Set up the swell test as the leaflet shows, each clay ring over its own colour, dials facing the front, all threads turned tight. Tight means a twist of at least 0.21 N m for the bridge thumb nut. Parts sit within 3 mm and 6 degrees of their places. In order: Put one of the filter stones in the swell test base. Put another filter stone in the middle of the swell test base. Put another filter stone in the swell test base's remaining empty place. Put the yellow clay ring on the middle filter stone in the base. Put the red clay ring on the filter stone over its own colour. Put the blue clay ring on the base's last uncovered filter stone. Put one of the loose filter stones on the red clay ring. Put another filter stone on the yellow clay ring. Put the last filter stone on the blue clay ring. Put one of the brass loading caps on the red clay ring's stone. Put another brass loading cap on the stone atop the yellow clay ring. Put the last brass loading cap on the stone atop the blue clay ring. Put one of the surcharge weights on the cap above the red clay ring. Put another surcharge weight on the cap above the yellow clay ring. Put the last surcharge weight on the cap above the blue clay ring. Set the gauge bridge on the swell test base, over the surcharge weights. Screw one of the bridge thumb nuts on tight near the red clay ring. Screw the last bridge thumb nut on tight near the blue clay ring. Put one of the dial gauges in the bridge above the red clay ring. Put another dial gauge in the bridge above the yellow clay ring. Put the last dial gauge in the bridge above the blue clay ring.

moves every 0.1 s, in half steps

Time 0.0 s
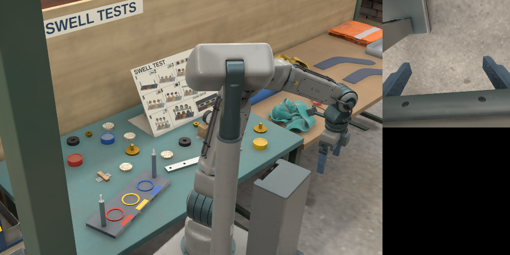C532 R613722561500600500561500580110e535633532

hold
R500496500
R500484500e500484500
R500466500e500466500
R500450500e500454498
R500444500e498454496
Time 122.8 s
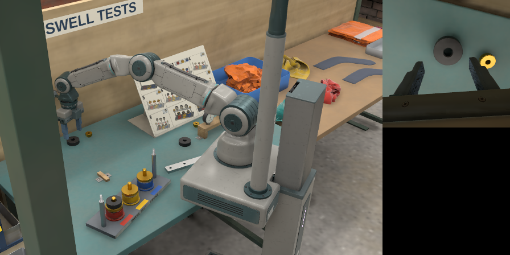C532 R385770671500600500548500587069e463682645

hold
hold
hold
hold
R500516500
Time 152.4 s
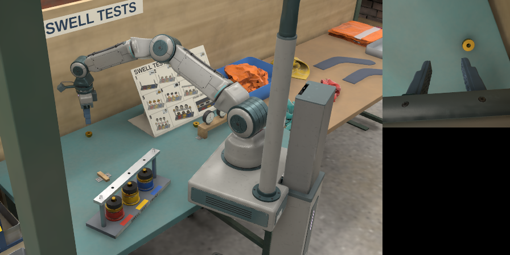C532 R401753672500600500469500595045e480668651

R482582570502548500500
R490578541502530500500
R496560520502514502500
R499534506
hold
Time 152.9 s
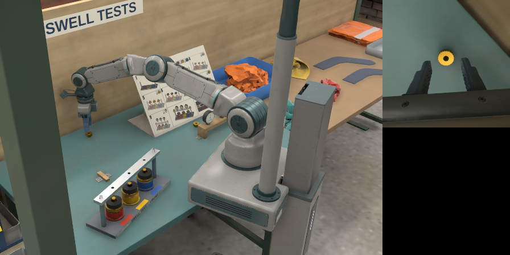C532 R398771685500600501499499600045e475686652

R500502500500500500500
hold
hold
R500516500
R500532500
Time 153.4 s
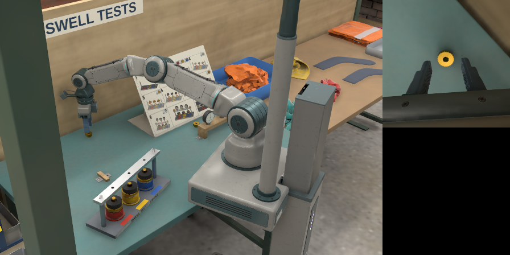C532 R398772685500600501499499600045e475686652

R500542500
R500538500
R500524498
hold
R500500500
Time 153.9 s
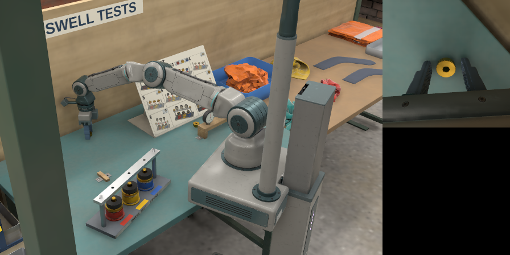C532 R398779685500600501499499600045e474691652

R502500500500500500472
hold
hold
hold
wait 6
R505478488500492500500
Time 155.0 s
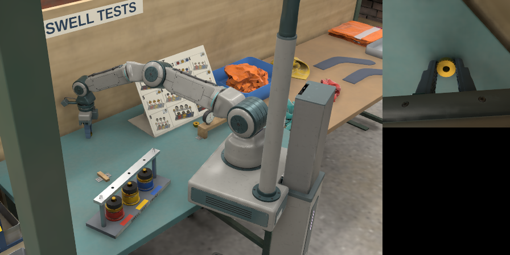C532 R398779685500600501499499600027e474691652

R509456469500480500500
R517440438500458500500e526408504
R524442412500438500500
R529448391500426500500
R532452383500422500500
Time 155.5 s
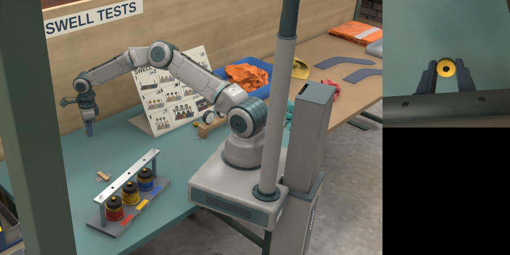C532 R402768671500600501467499594027e480670652

R534458379500418498500
R534460381498418498500
R534462379498418498500
R534462381500418498500e519454482
R532462379500418498500
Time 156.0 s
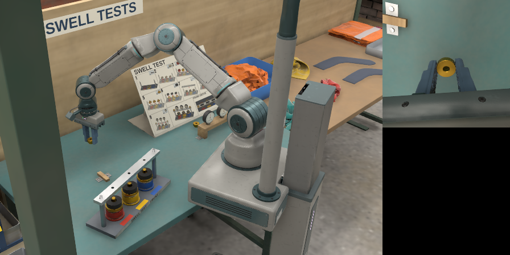C532 R410758641500600501413499549027e486653646

R532460381500418500500
R532460379498418500500
R534460379498418498500
R532462381500418498500
R532462381500418500500
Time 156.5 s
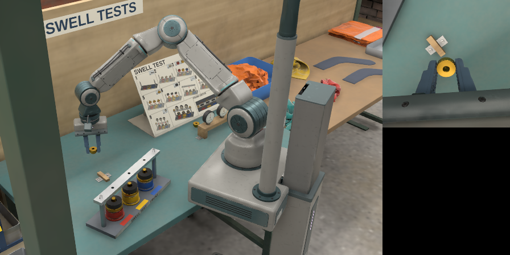C532 R418747607500600501404500472027e488645639

R532462379500420500500
R534462379500420500500e490494473
R532462381500418498500e485500471
R534462381498418498500
R532462381498418500500
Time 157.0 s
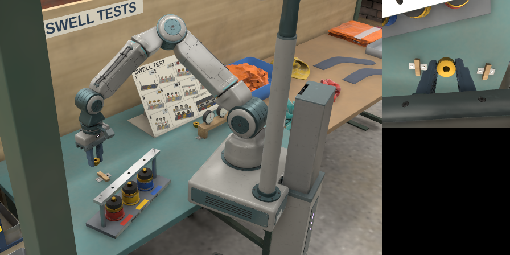C532 R426738577500600501446501416027e485643631

R532466379500418500500
R532474381500418500500
R530484387500422498500
R524504412500440500500
R517520440498460500500
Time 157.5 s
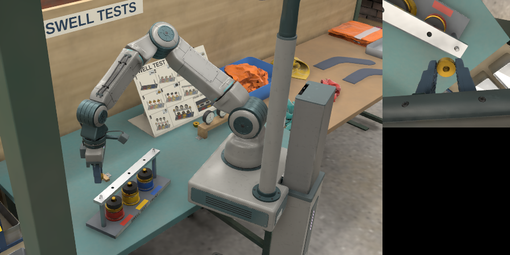C532 R434733549500600501510501400027e478646619

R508520473498480500500
R503508492
Re496506502
hold
hold
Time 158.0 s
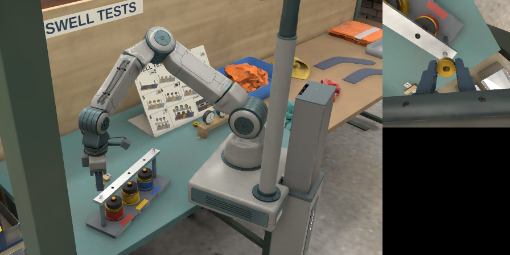C532 R435736545500600500518500402027e476648617

hold
R500512502
R498528502
R498536502
R500534500
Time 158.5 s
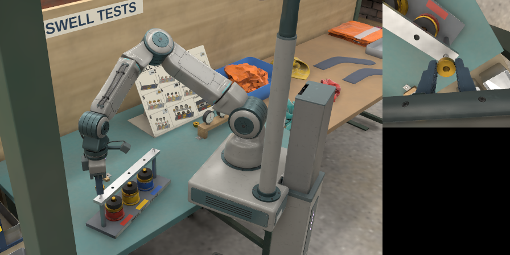C532 R434740545500600500518500402027e474650617

R502526500
R500520500
R500514500
R500512500
hold
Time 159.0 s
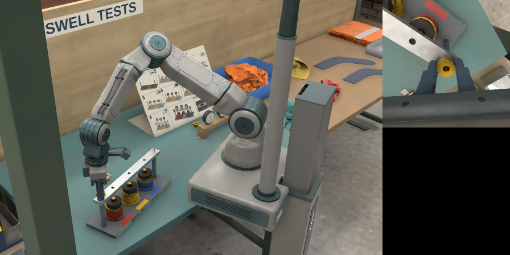C532 R435745545500600500518500402027e473652617

R500502500
hold
hold
R500502500500548500500
R500502500500598500500e512474479
R500502500500626500500
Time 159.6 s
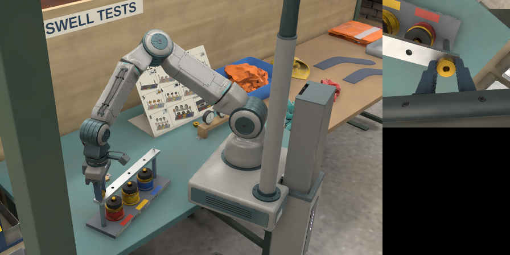C532 R435745545500600500476500403027e474650614

R500502500500626500500
R500502500500626500500
R500502500500626500500e519470466
R500502500500628500500
R500502500500628500500
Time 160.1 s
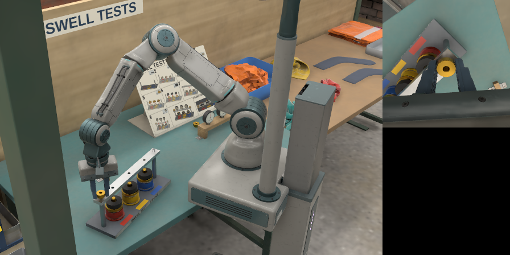C532 R435745545500600500406500466027e479641606

R500502500500626500500
R500502500500626500500
R500502500500626500500e519478462
R500502500500628500500
R500500500500626500500
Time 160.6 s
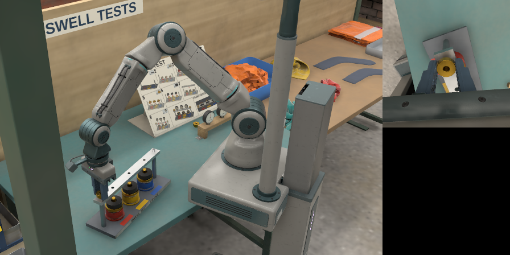C532 R435745545500600500428500569027e484635596

R500500500500626500500
R500500500500626500500
R500500500500626500500e517488464
R500500500500626500500
R500500500500626500500
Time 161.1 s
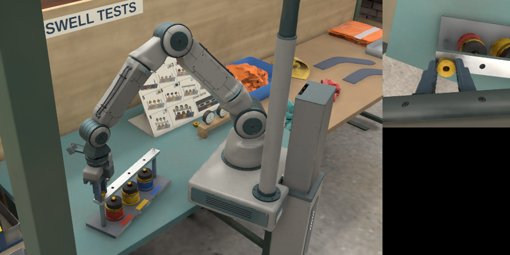C532 R435745545500600500539500592027e489631587

R500500500500626500500
R500500500500628500500
R500500500500628500500
R500500500502626500500e515496467
R500500500502626500500
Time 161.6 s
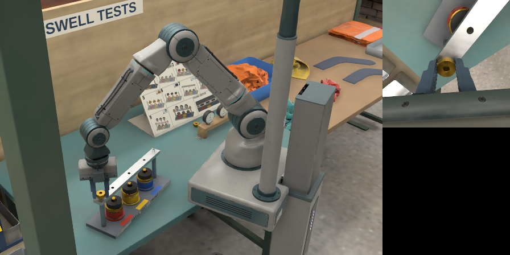C532 R435745545500600500598500518027e494629577

R500500500500626500500
R500500500500626500500
R500500500500618500510
R500500500500578500500
R500500500500532500500
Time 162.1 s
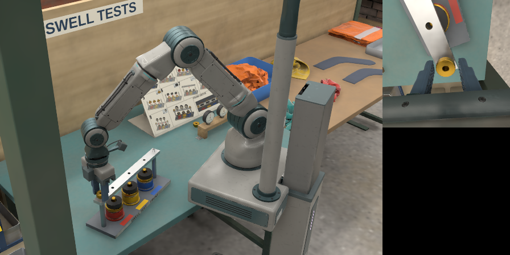C532 R435745545500600500568500427037e497629569

hold
R500500502500500500500
hold
hold
R502500500500450500500
R502500500500400500500
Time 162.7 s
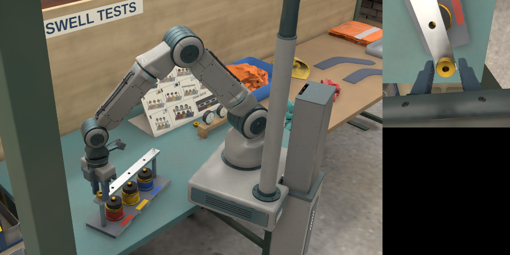C532 R435745545500600500575500434037e497629569

R500500500500374500500
R500500500500372500500
R500500500500372500500e482502542
R500500502500372500500
R500500502500372500500
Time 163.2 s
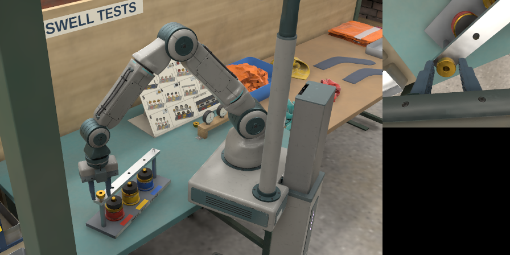C532 R435745545499600501593500537037e493630579

R502500500500372500500
R502500498500372498500
R500500500500372498500
R498500502500372500500e478514544
R500500500500372500500
